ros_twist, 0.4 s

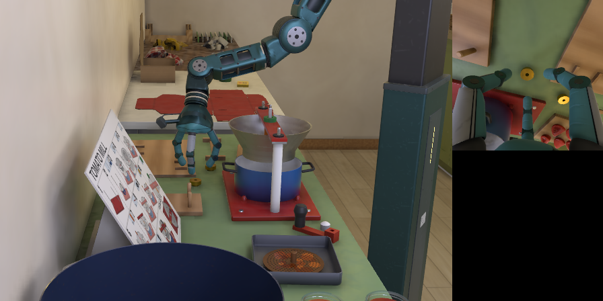R 349 338 821, 0 0 -100, 41 -91 0, 64, tips 0 -40 153, 35 20 153, -35 20 152. Base. Camera -557 1666 1356, 50 -82 -30, -85 -53 2

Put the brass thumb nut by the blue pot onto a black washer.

twist: {linear: {x: -0.001, y: -0.003, z: -0.053}, angular: {x: 0.00, y: 0.00, z: 0.00}}
gripper: {position: 0.051}
thumb: {thumb_x: 0.000, thumb_y: 0.024, thumb_z: 0.001}
index: {index_x: -0.020, index_y: -0.009, index_z: 0.000}
middle: {middle_x: 0.016, middle_y: -0.009, middle_z: 0.003}
cmd_vel: {linear: {x: 0.000, y: 0.000}, angular: {z: 0.000}}
